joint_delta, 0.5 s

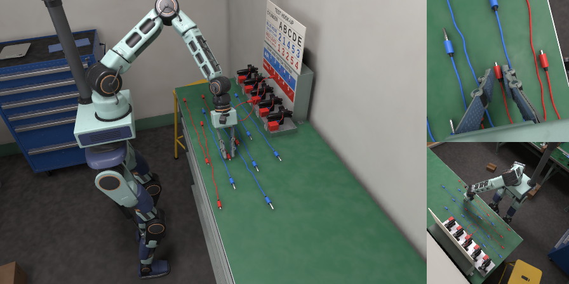R joints -27 56 -50 114 45 28 42, 459 -195 885, 0 -35 -94, -100 0 0, 20. Torso joints 427. Base. Camera 218 -1159 1772, 14 76 -64, 97 -23 -6

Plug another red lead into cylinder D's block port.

R501500502500501498499480 B500500500
